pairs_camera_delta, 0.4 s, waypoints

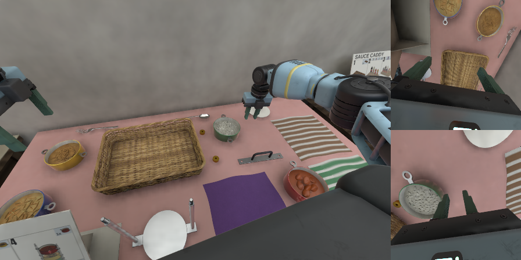R 265 -66 734, -1 70 72, 100 -3 4, 32. L -386 -8 365, -1 70 72, -15 -71 69, 110. Base. Head -18 46. Camera 1368, 0 -70 -72

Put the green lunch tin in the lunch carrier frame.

R: position x=-23 y=+19 z=+4 | base forward=+0 left=+0 turn_left=+0.0
